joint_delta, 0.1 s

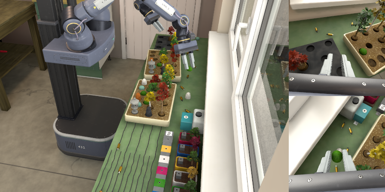R joints -23 62 -24 70 -37 44 87, 657 -192 185, 32 -39 -87, -78 -62 -1, 27. L joints 3 57 -58 123 -66 -78 19, 430 336 139, 71 -34 -61, -41 -91 3, 20. Torso joints 495. Base. Camera 676 -1444 917, -16 78 -60, 98 20 1

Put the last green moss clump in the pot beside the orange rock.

R431436492612478480520498 L624538529427515427483500 B500500500
